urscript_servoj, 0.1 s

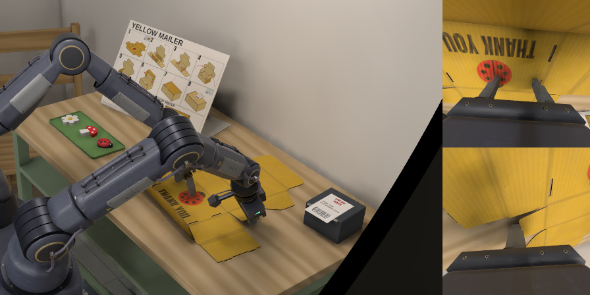R joints 11 48 7 80 -26 31 23, 637 -230 19, 37 15 -92, 19 95 23, 0. L joints -27 58 -8 80 -29 36 37, 586 3 17, 30 -3 -95, 10 100 0, 70. Torso joints 462. Base. Camera -441 -1342 1161, 56 65 -51, 78 -62 7
servoj([0.1850, 0.8463, 0.1259, 1.3980, -0.4474, 0.5399, 0.3946]) # right
rq_move(255) # right
servoj([-0.4656, 1.0069, -0.1339, 1.4033, -0.5072, 0.6287, 0.6500]) # left
rq_move(93) # left
set_torso([0.462])
set_base([0.000, 0.000, 0.0000])

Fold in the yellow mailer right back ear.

servoj([0.3042, 0.8563, 0.2619, 1.3845, -0.3764, 0.5559, 0.2614]) # right
servoj([-0.4597, 1.0287, -0.1357, 1.4032, -0.5089, 0.6120, 0.6510]) # left
set_torso([0.461])
set_base([0.000, 0.000, 0.0002])
